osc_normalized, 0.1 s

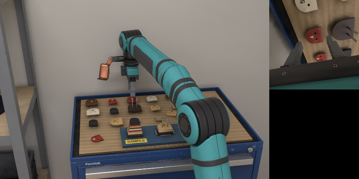R 696 483 65, 0 0 -100, -92 -39 0, 59. Base. Camera -551 118 705, 86 24 -44, 27 -96 -1

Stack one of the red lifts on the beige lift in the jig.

[0.003, 0.001, -0.034, 0.000, 0.000, 0.000, -0.07, 0.000, 0.000, 0.000]
